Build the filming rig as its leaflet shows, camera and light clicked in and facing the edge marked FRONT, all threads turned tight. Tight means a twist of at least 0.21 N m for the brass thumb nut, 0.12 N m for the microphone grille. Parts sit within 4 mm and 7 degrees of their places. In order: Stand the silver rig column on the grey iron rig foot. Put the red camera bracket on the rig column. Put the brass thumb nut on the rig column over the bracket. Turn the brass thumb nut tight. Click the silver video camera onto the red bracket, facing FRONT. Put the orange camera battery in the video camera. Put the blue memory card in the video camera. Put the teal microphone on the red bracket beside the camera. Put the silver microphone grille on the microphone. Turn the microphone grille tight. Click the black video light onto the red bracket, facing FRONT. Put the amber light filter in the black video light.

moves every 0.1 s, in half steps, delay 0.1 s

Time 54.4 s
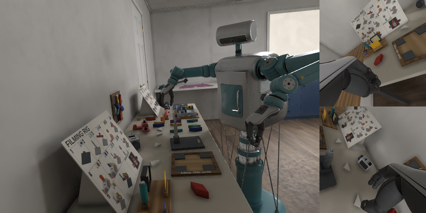C511 R506564578500600500414500449040t515519624i524574626m507574625e530521664 L583576431500600499593501536000t515456624i524449625m506447625e674506451

B495449542
B496455536
B496463530
B497471524
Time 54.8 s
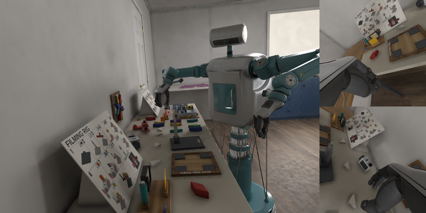C511 R500564583500600500422500438040t515519624i524574626m507574625e513521671 L597576448500600499588501548000t515456624i524449625m506447625e684506479

B497480517
B498488510
hold
hold
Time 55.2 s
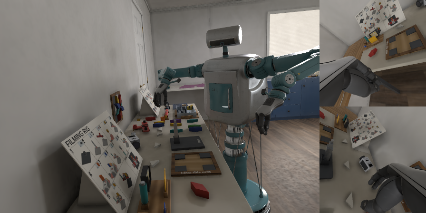C511 R498564585500600500425500434040t515519624i524574626m507574625e505521674 L602576455500600499585500553000t515456624i524449625m506447625e687506492

hold
hold
hold
R483508512500506500500t500499500i500501500m500501500
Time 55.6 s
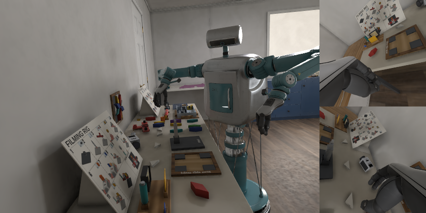C511 R498564584500600500425500434040t515519624i524574626m507574625e505521674 L602577455500600499585500553000t515456624i524449625m506447625e687506492

R465518525500512500500
R446528537500516500500
R433534547500520500500
R425540553500524500500
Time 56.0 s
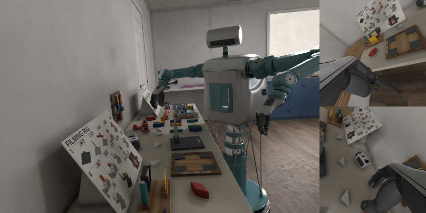C511 R491568589500600500421500439042t515519624i524575626m507575625e506523678 L602577455500600499585500553000t515456624i524449625m506447625e687506492

R423540554500526500500
R421540554500524500500
R421540554500524500500e509504520
R422540553500526503500
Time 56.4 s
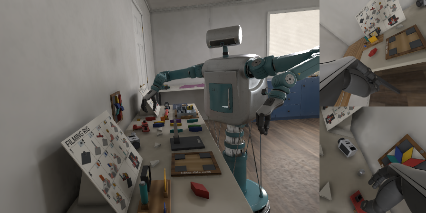C511 R475576601501600500411501454042t515518624i524575626m507575625e509526685 L602577455500600499585500553000t515456624i524449625m506447625e687506492

R422538553500526503500
R425540553500524500500
R428540550500522500500
R435544545501522501500
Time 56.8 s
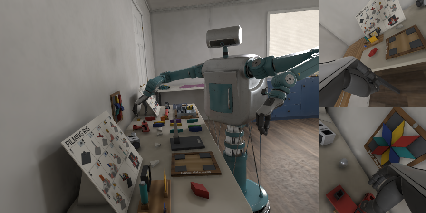C511 R458585612501600500404501472042t515518624i524575626m507575625e510527687 L602576455500600499585500553000t515456624i524449625m506447625e687506492

R443548540500520503500
R458548529499514501500
R474542519500508500500
R489524509501504501500
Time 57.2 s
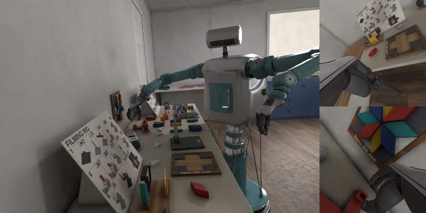C511 R446595621500600500401500485042t515518624i524575626m507575625e510531685 L602576455500600499585500553000t515456624i524449625m506447625e687506492

hold
R500500500 Lt501496499
R500500500
R500504500 Lt500497499
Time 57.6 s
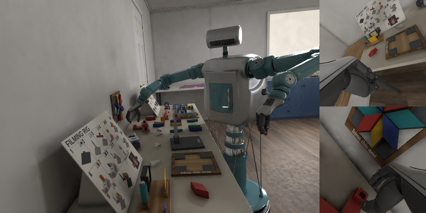C511 R444598622500600500401500487042t515518624i524575626m507575625e510532684 L602576455500600499585500553000t515456624i524449625m506447625e687506492

R501518496e498500493
R501534496500502500500
R501538496
R501534499
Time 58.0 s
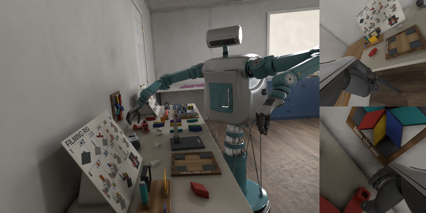C511 R444601621500600500401500488042t515518624i524575626m507575625e510533682 L602576455500600499585500553000t514456624i524449625m506447625e687506492

R500518500
hold
hold
hold
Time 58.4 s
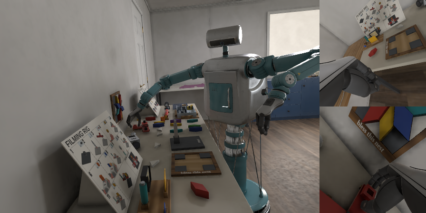C511 R444606621500600500401500488042t515518624i524575626m507575625e510535681 L602577455500600499585500553000t514456624i524449625m506447625e687506492

Rt500505500i500494500m500495500
hold
Rt500505500i500494500m500495500
Rt500504500i500493500m500495500
Rt500504500i500494500m500495500
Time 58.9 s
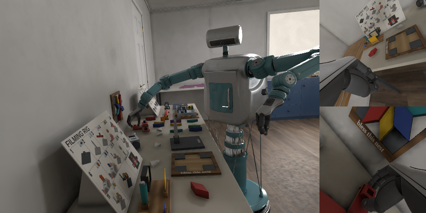C511 R444606621500600500401500488031t515524624i524569626m507570625e510535681 L602577455500600499585500553000t514456624i524449625m506447625e687506492

Rt500504500i500493500m500495500
Rt500499500i500499499m500495500
Rt500506499i499495499m499497499
Rt502519495i498490497m499493497
Rt503531489i498485495m499488494
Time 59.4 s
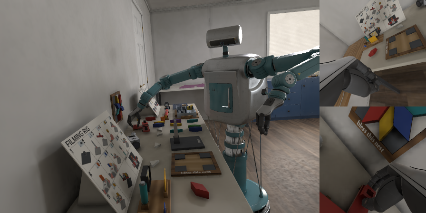C511 R444606621500600500401500488025t515525625i524564626m506565625e510535681 L602577455500600499585500553000t514456624i524449625m506447625e687506492

R500492500t503533487i498484494m499487494
R500478500i497482494m499486494
R503458497
R507438490t504533487
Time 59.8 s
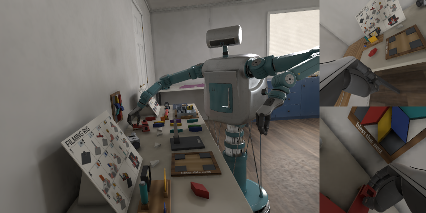C511 R445603621500600500401500488022t515527624i524563626m506564625e510534682 L601577455500600499585500553000t514456624i524449625m506447625e687506492

R518422476
R533414457500502497500
R544412445e487470482
R548414438500502497500e484468474
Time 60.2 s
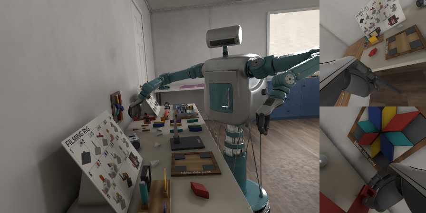C511 R450587615500600500401500489022t515527624i523563626m505564625e509530683 L602576455500600499585500553000t514456624i524449625m506447625e687506492

R549418437e484472465
R552424434500502497500e483476457
R556430429500504497500e482476447
R559438424e481478435
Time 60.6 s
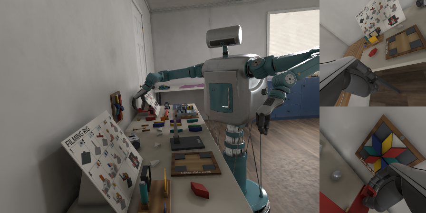C511 R461570601501600499400501490022t515527624i523563626m505564625e506524676 L602576455500600499585500553000t514456624i524449625m506447625e687506492

R560450419501502499500e484482427
R566462416500502497500e488484420
R569476413500504497500e492488412
R569488411e496492408
